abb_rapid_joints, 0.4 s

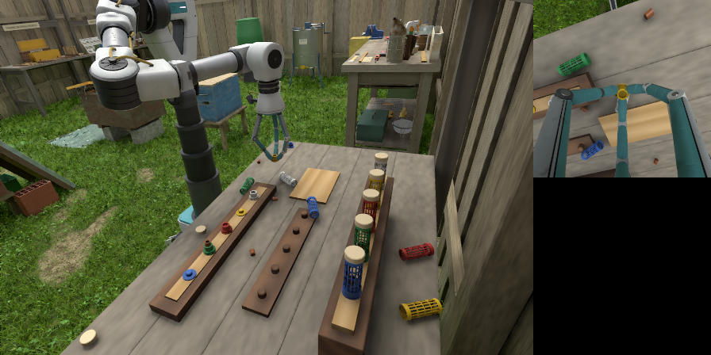R joints 61 45 -77 117 68 -92 22, 501 -157 887, 0 0 -100, 68 74 0, 14, tips 0 -13 199, 12 7 199, -11 7 199. Torso joints 428. Base. Camera 925 -880 1303, -46 73 -51, 87 49 -9
MoveAbsJ [60.9,45.1,-76.6,117.1,67.9,-91.9,21.8], vmax, fine, tool0;
g_MoveTo 14.1;
Set_thumb [0.0,-13.2,198.8];
Set_index [12.4,7.0,199.4];
Set_middle [-11.0,6.9,199.3];
Set_torso [428.3];
Set_base [0.0,0.0,0.0];

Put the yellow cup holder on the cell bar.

MoveAbsJ [59.6,58.1,-74.0,112.5,71.0,-86.3,5.3], vmax, fine, tool0;
g_MoveTo 0.0;
Set_thumb [0.0,-4.6,195.9];
Set_index [0.1,-0.5,194.9];
Set_middle [1.0,-0.8,194.4];
Set_base [0.1,0.0,0.0];
